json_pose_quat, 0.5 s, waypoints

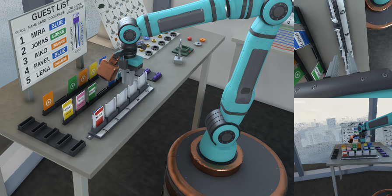R 448 232 899, 0 0 -100, -100 9 0, 24. Camera -102 1331 1666, 32 -76 -57, -91 -42 6
{"arm": {"position": [0.448, 0.232, 0.899], "rotation": [0.000, -0.676, 0.737, 0.003], "gripper": 0.024}}

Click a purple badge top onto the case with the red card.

{"arm": {"position": [0.426, 0.036, 0.878], "rotation": [-0.001, -0.676, 0.737, -0.001]}}
